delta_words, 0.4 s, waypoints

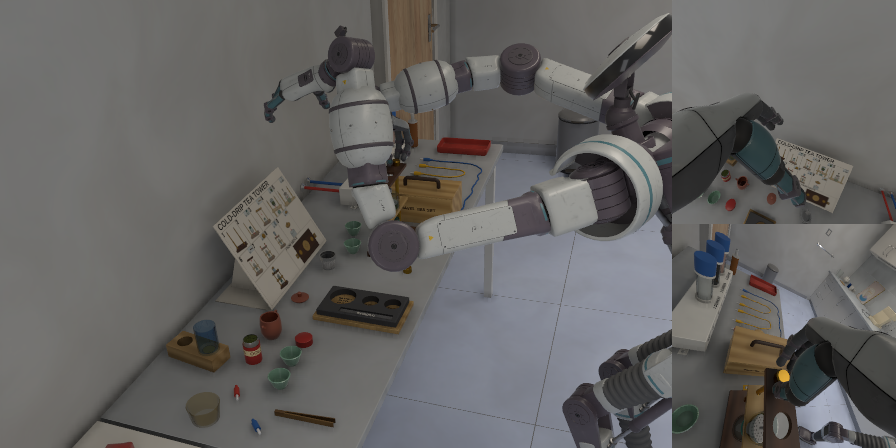R 118 908 2136, 1 100 -1, 71 0 70, 30, tips 22 31 153, 34 80 154, 9 83 154. L -145 586 1747, -13 77 62, 98 0 20, 119, tips 21 14 152, 30 -130 154, 6 -130 154. Base. Camera 1189, -4 47 88, 100 8 0

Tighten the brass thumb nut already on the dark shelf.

R near 4 ccw 53 open 6t500499500i500506500m500503500 L right 1 tipaway 0t500500500i500500500m500500500 B500500500
